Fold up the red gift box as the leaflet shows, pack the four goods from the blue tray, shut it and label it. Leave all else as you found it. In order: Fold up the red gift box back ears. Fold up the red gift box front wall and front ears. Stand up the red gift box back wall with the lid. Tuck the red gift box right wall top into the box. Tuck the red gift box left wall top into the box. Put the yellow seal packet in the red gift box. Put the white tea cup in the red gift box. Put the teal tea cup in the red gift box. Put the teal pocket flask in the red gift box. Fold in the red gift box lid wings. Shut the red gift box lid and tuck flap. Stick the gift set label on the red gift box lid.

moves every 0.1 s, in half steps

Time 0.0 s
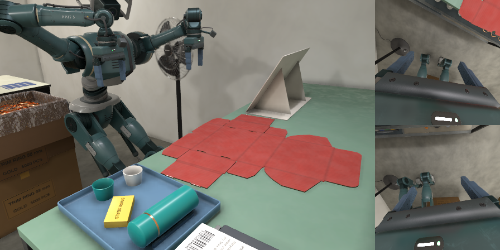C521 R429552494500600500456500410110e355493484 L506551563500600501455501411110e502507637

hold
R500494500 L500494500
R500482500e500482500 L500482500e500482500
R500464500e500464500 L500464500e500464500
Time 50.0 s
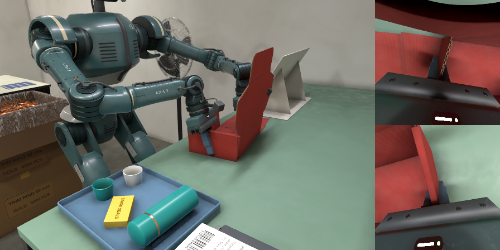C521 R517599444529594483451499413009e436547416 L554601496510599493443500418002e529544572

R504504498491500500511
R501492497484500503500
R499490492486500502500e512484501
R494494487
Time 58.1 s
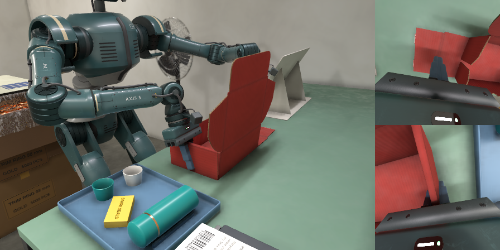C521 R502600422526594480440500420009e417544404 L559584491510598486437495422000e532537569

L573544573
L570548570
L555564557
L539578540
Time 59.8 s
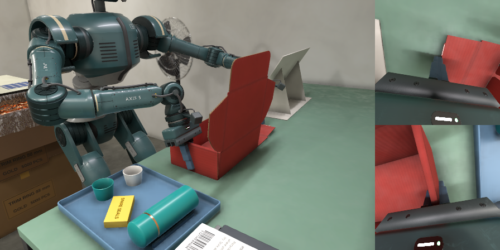C521 R502600422526594480440500420009e417544404 L571599504511598486438496422000e529541578

L485452480
L478450475
L471454463
L463462455499500503512
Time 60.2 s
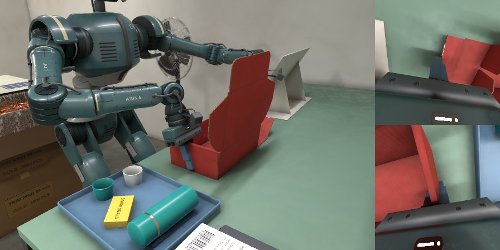C521 R501600422526594480440499420009e417544404 L567589500511598486438496422000e531538577

L461478451
L461498451499502503526e505500472
L470514461
L480512474499500503521
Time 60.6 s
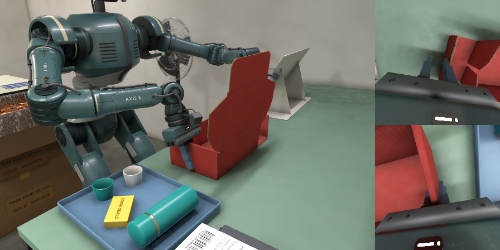C521 R501600422526594479440499420009e417544404 L560588492511598486438495422031e532538572

L490498487490500511500
L496478495478500519519
L489462485472500521500
L475460467471500524519
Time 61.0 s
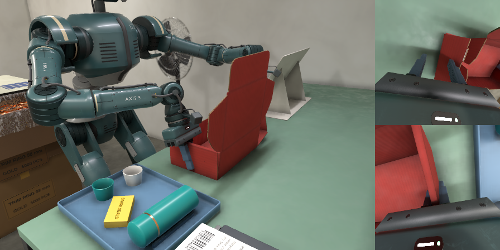C521 R501600422526594480440500420009e417544404 L558583489499596471440476424058e531538574

L464470452473500523500
L460482448474500520517
L456494445479500516500
L458502449486500513500
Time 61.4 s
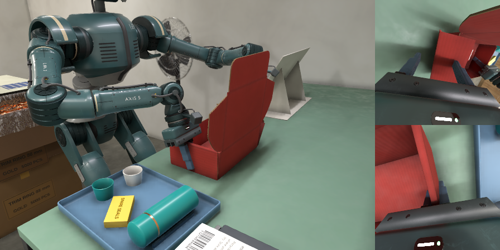C521 R501600422527594480440500420009e417544404 L551579480487589456444457429080e530541573

L458508449492500506497
L460508448496498500487
L459508450499498494500
L466508456503496488500e502498469
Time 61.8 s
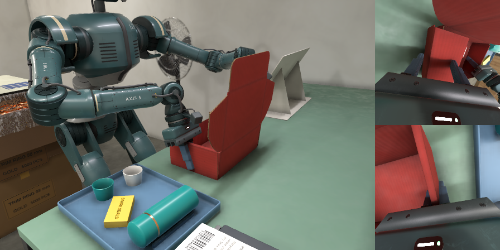C521 R501600422526594480440499420009e417544404 L542580470487587452445454430067e530544567

L479516472510498483500
L493528490517498479496
L501536502519498479500
L502536505521498478488
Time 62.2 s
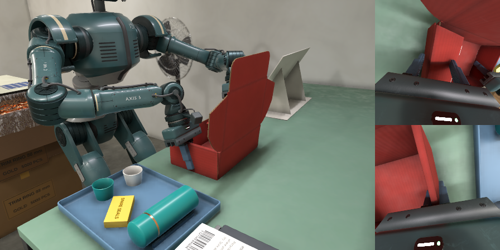C521 R501600422526594480440499420009e417544404 L539585466502592462441471425058e530543562

L505534507519498479500
L504532505519498479487
L507534510517500479500
L512542517518500481490
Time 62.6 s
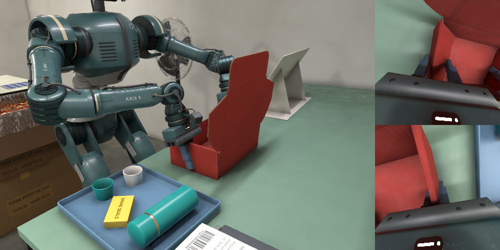C521 R501600422526594480441499420009e417544404 L539591468516595473438489422037e530543558

L514534516515498480492
L512522512514498481491
L514522516514500481500
L515522520512500484494
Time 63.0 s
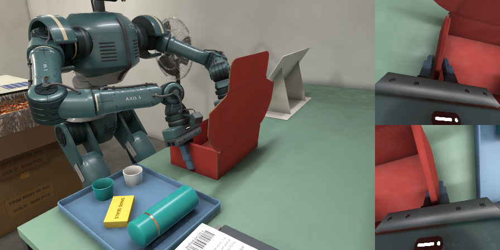C521 R502600422526594480441499420009e418544404 L541595469529594480437503422023e529544556

L514524518510500489500
L514526516508498494500
hold
L511514510
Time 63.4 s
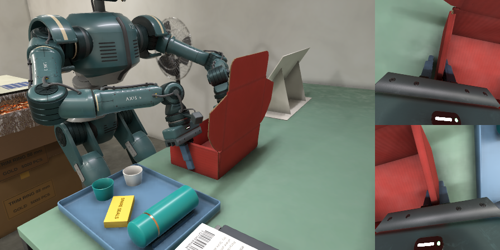C521 R502600422526594480441499419009e418544404 L542597471532593483438508422022e529545555

hold
hold
hold
L508518509
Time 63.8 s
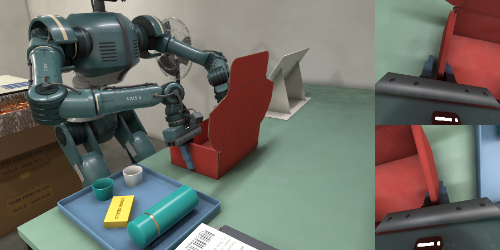C521 R502600422526594480441499419009e418544404 L542597471532593483438507422022e529545555

L508530509
R500516496 L508538509
L508542509
L508546509
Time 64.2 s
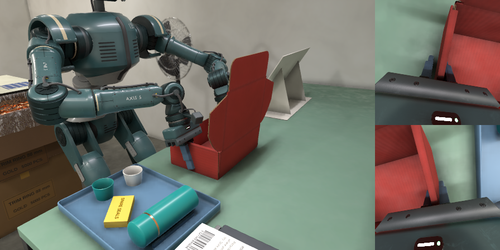C521 R502600422526595480441499419009e418544404 L542600471532593483438507422021e529546555

L508548508
hold
hold
hold
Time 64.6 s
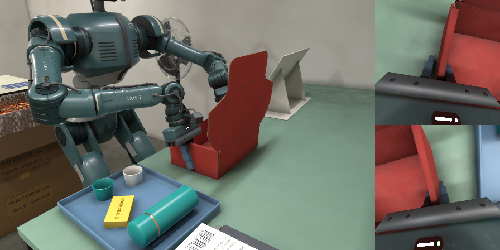C521 R502600422526595480441499419009e418544404 L541600471531594484438507422021e528546555

hold
hold
L510544507500498496493
L509534505497500499500e499506512
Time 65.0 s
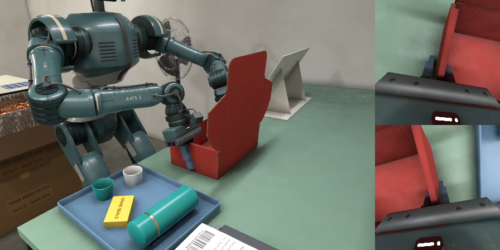C521 R502600422526595480441499419009e418544404 L541600470530594483437506423016e528546555

L508524503492498501481e501502517
L508522503494496501500
L511520504495496498500
L510520502497498497500
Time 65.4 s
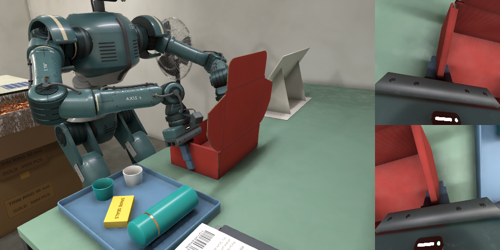C521 R502600422526595480441499419009e418544404 L541600470526594479438500422009e529546556

hold
hold
R500506496488502499511
R500498496482500504500
R498496490486498502500
